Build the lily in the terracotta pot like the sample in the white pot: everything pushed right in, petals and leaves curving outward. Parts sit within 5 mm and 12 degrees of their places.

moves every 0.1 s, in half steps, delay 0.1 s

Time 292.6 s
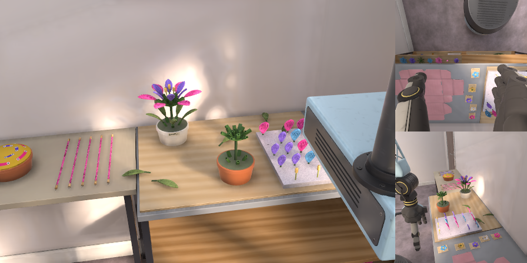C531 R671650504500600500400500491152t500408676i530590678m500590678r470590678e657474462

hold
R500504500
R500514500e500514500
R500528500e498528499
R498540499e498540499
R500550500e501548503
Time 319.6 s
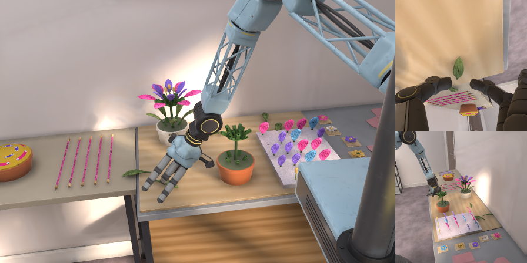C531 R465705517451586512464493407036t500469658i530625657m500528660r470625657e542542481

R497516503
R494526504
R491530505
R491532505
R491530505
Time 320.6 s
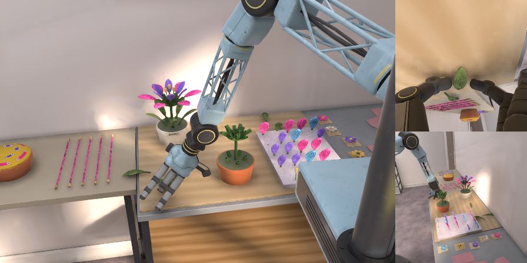C531 R463715519451586512464493407035t500470658i530625657m500528660r470625657e538552483

R500502500
R500504500
hold
hold
Rt500503501m500497500
Rt500504501m500495500
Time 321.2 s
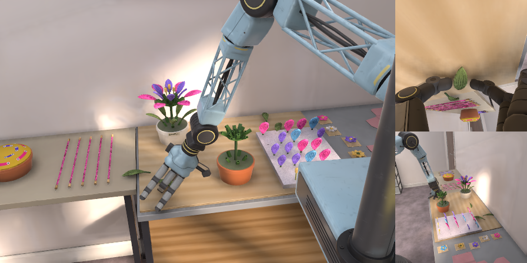C531 R463715519451586513464493407035t500470657i530625657m500528660r470625657e538552482

hold
Rt500504500m500495500
Rm500495500
Rt500503500m500499500
Rt500498500i500498502r500499501
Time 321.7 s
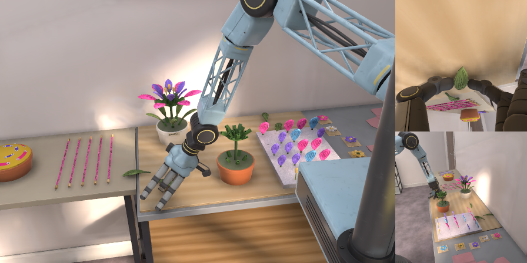C531 R463715519451586513464493407026t500473658i530625657m500523660r470625657e538552482

Rt500498500i500497502r500497502
hold
Rt500501500i500498501m500498499r500497502
Rt500501500i500499501r500499501
Rr500499501
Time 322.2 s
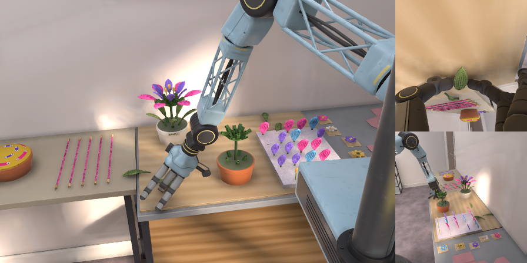C531 R463715519451586513464493407027t500472657i530622659m500523660r470621659e538552482

Ri500499502m500499500
R499500497
R499498497
R501492498
R500484500
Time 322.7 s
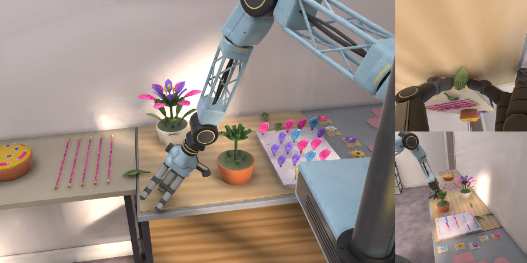C531 R462715518451586512464493407026t500473657i530621660m500522660r470621660e538552482

R500474500i500501499
R500464500
R500456500i500500499
R500456500i500499501
R502462501
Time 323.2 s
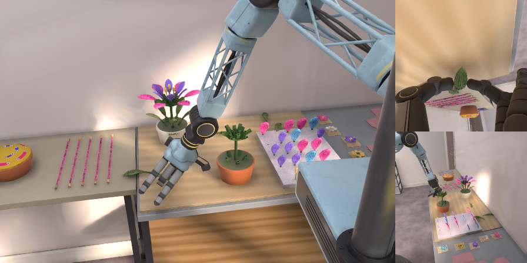C531 R462708518451586513464493407026t500473657i530621660m500522660r470621660e542546482

R500472500
R501486498
Ri500501499
hold
hold
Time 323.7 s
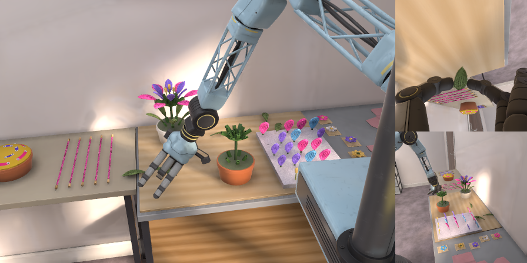C531 R463702518451586512464493407026t500473657i530620661m500522660r470621660e546542483

hold
R504478500502504495500i500499501m500499500
R508458497507510490500
R510452493509514484500i500499501
R513460490510516483500i500501499
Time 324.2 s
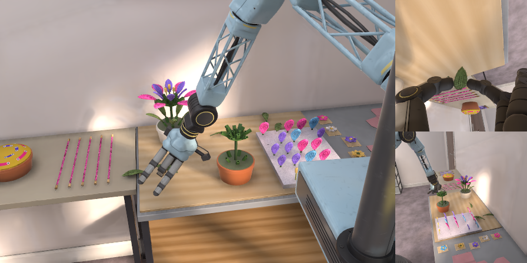C531 R464698519454587515461496408026t500473657i530621660m500522660r470621660e542537478

R519464496510518483500t500501500
R518462493512518483500
R520462489513520482500
R530464487511524481500m500498499
R541462487511526481500
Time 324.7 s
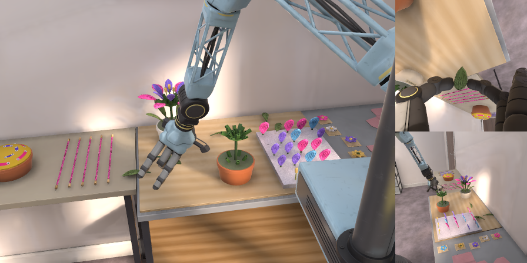C531 R468688516470591529448510415025t500473657i530620661m500522660r470621660e525524455

R546460485511528481500
R556456483511532481500m500499500
R581456475508540482500e484464427
R606458473500546485500e517456462
R620466472491550491500e556448512
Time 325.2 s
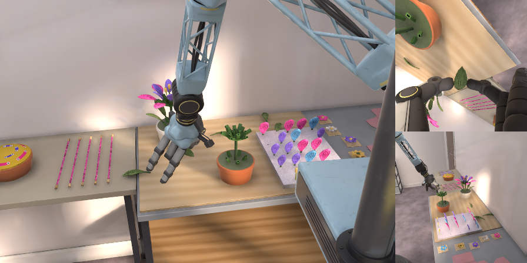C531 R482678512494591541429525434025t500473658i530620662m500522660r470621660e516515433

R613478478481546498500e582452552
R588490484477534503500t500501500e589462570
R567496488476526505500e588476574
R559500489476524505500e586482573
R555502494473522506500e585490570
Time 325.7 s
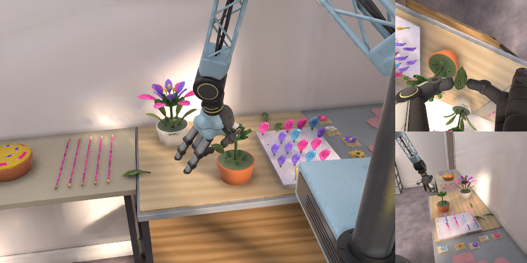C531 R508673507507596528411518458025t500473658i530620662m500521660r470621660e533505442

R547506499473520508500e582500571
R537508501472518509500e578508570
R535508500470518509500e573512567
R537508501470518509500e568516563
R535518509467518510500e564530568
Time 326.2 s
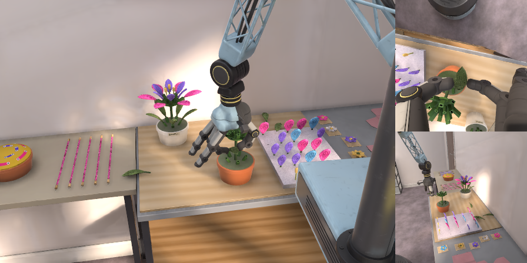C531 R519674505504600504404505472025t500473658i530620662m500522660r470621660e552505459

R532532516465520511500e564548579
R523536521472514509500e550552570
R513532521
R501520512
hold
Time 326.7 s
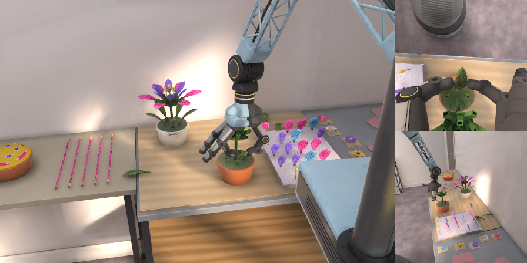C531 R526681509496598481401493485025t500473658i530620662m500521660r470621660e564514474

hold
hold
hold
hold
hold
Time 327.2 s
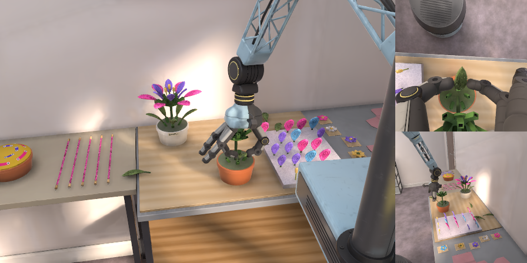C531 R526682509496598481401493485025t500473658i530620662m500521660r470621660e564515475

R499504502
R498508504
R498510504
R498508504
R498508504
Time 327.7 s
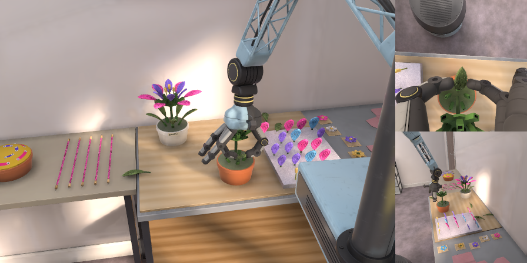C531 R525684510496598481401493485025t500473658i530620662m500521660r470621660e564516476

R500508504
R500510504
R499508506
hold
hold
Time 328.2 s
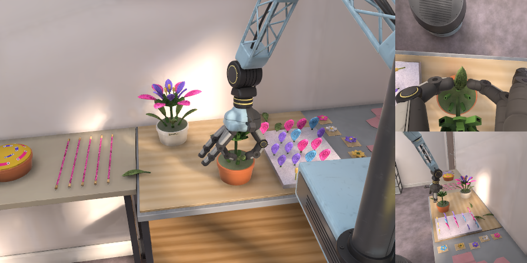C531 R525686511496598481401493485025t500473658i530620662m500521660r470621660e563519478

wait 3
R500500500
hold
hold
R501504503506500501500
R501508503513500501500
R501510503516500503500
R500508504518500504500
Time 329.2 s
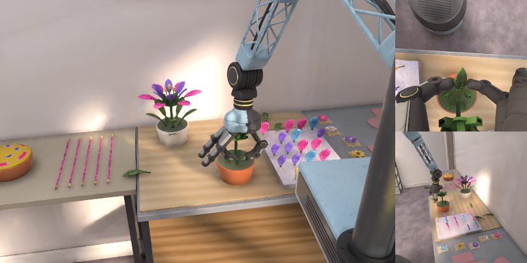C531 R525686512496599484401493484025t500473658i530620662m500521660r470621660e562518477

R500508504518500504500
R501508503516500503500
R499506502511500500500
hold
hold
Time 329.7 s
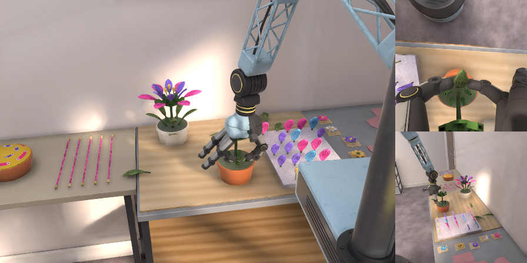C531 R525689513493600499402493484025t500473658i530620662m500522660r470621660e559516474

hold
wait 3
Ri500501499m500499500
Ri500501500m500500501
Rt500499500m500501500
Ri500501499
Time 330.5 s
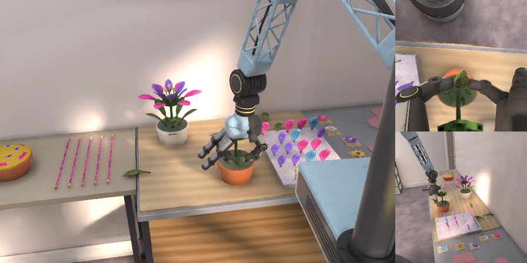C531 R525689513493600499402493484025t500473658i530619662m500522661r470621660e559516473

Rt500498500m500502499
Rt500498500i500499501
Rt500496500i500499501m500504500
Rt500497500i500502499m500504500r500501499
Rt500499500i500504497r500503498
Ri500504496r500503497
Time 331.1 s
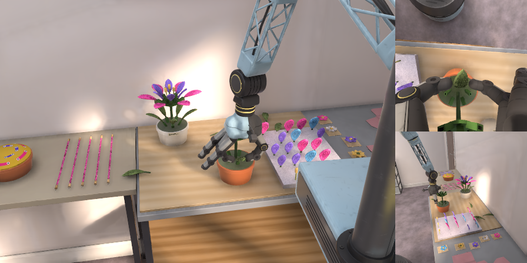C531 R525689513493600499402493484033t500470658i530621661m500527660r470621660e559516473

R501498498i500503497
R502494496r500500499
R502486495r500505496
R501478492i500501499r500505496
R502474490
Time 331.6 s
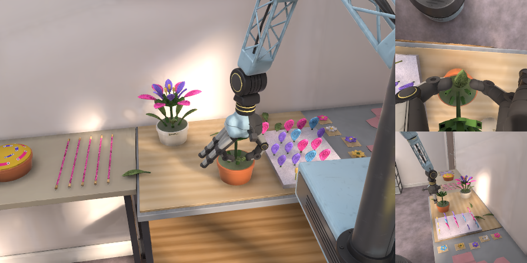C531 R525687512493600499402493484034t500470657i530624658m500528660r470621660e559515473

R502474490r500503497
R501478492
R501484494
R500492496
hold
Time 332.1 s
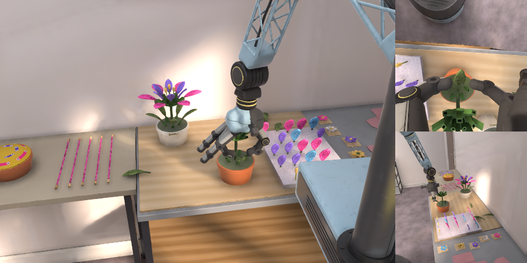C531 R525682510493600499402493484034t500470658i530624657m500528660r470625657e561510469

hold
hold
R495482496496508498500t500503500m500496500
R487464494492516494500t500501500m500499499r500499501
R462450503484532486500t500501500i500497503m500498499r500496503
R438450512479548482500t500502500i500501500m500498500r500500501
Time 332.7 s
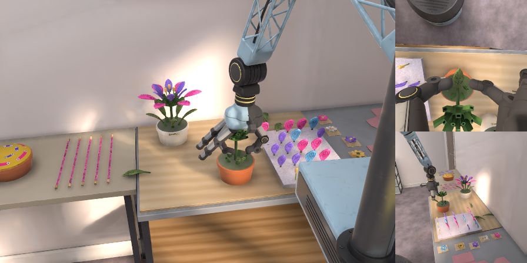C531 R524678510495600497401494489031t500472657i530624657m500526660r470625657e560508467

R411458524479556478500t500499500m500499500
R398468532484558477500t500501500i500498502m500499500r500499501
R390478536489558480500t500502500i500500499m500498500r500501499
R386488539496556481500t500501500i500500499m500499500
R384498538499554482500i500499500m500498500r500498502e414576492
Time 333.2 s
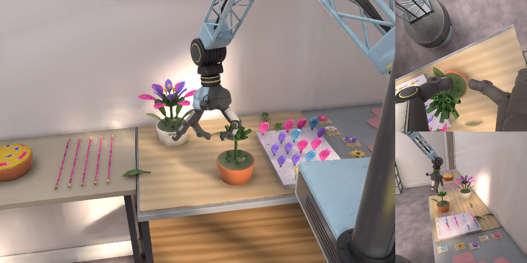C531 R502668515506598481408513536029t500472658i530623659m500524660r470623658e540516462

R382508540504552486500t500502500i500504497r500501499e418582492
R384518540509550489500t500501500i500504496r500499501
R388528540511550490500i500506494r500502498
R391538539514550493500m500499500r500501499
R393550538519550497500t500501500i500503497m500498500r500498502
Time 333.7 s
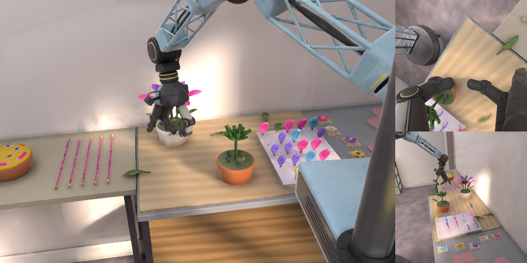C531 R472670525510597480437522575025t500474658i530619662m500522660r470623658e520538460

R401562535522550501500i500505495m500500501r500501500
R408572534523550503500t500502500i500503497
R418586532524548506500t500501500i500503497
R430596526525544509500m500501500
R451594518522534510500i500503497r500502498
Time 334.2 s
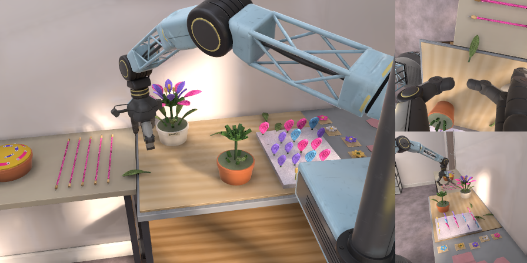C531 R448684533506599491473510596024t500475658i530618663m500522660r470624658e507565459

R470582513516520509500i500505496
R485560509508510506500
R497542507i500505496
R500520504i500505496
Ri500504496
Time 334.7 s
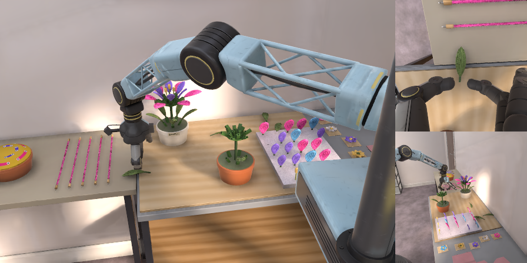C531 R438705537501600502495498600024t500475658i530620661m500523660r470623659e504581458

R502500501
Ri500504496
Ri500503497
hold
hold
Ri500503497
